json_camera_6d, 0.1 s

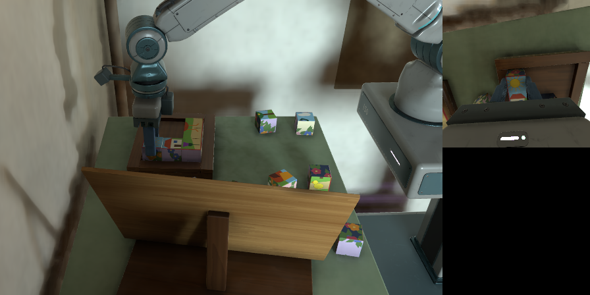R -141 -10 953, -4 81 59, 1 -59 81, 39. Camera 612, 3 -81 -58
{"arm": {"position": [-0.141, -0.010, 0.953], "rotation": [-0.999, -0.039, -0.010, 0.015, -0.587, 0.810], "gripper": 0.039}}

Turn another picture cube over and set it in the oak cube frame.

{"arm": {"position": [-0.141, -0.007, 0.953], "rotation": [-0.999, -0.039, -0.009, 0.015, -0.579, 0.815], "gripper": 0.029}}
